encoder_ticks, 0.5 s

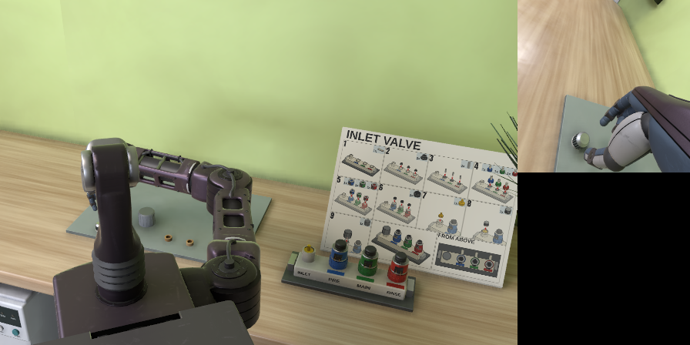R joints 86 24 -87 73 69 -57 30, 642 -33 66, 0 0 -100, 91 41 0, 20, tips 13 17 104, 13 62 105, 5 36 62, -8 34 55, -18 33 50. Torso joints 661. Base. Camera -566 66 877, 79 -33 -51, -36 -93 5
3031,2320,1053,2876,2833,1401,2387,20,13,17,104,13,62,105,5,36,62,-8,34,55,-18,33,50,661,0,0,2048

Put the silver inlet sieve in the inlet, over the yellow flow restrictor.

2996,2307,1048,2853,2808,1431,2389,20,13,17,105,13,62,105,5,36,62,-8,34,55,-18,33,49,661,0,0,2048
